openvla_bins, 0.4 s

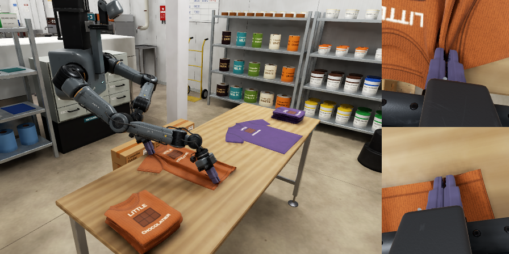R 117 250 1210, 47 88 -2, -61 31 -73, 4. L -220 141 1440, 38 92 6, -60 30 -74, 7. Base. Camera 730, 2 -92 -40

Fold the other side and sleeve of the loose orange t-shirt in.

131 114 125 128 128 128 2 131 114 126 128 128 128 21 128 128 128
